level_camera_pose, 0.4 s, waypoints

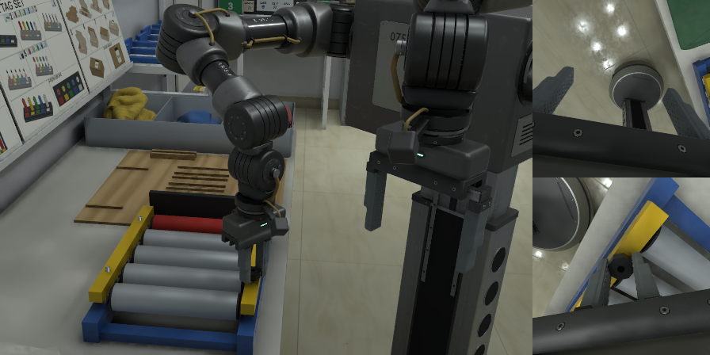R -5 585 935, 0 100 0, -74 0 -67, 27. L 179 320 590, 0 100 0, -68 0 73, 110. Base. Camera 691, 1 39 92, 100 -3 0
R499646484500600500426500433027 L545580398500600500432500573110 B500500500

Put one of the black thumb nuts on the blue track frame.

R499648484500600500402500482000
